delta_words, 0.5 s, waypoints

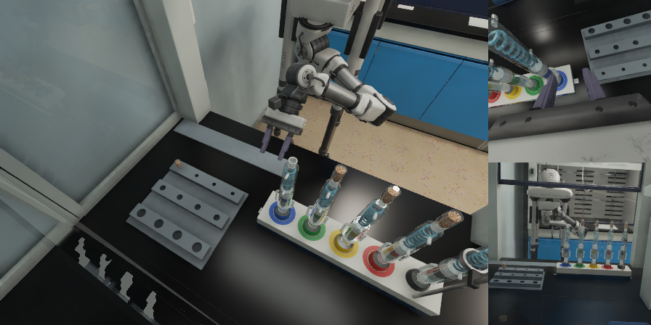R 57 570 431, -35 71 -61, -86 1 50, 46. Base. Camera 862, -4 82 57, 100 4 0

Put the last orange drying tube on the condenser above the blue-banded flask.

R left 156 down 89 away 88 tipaway 0 B500500500
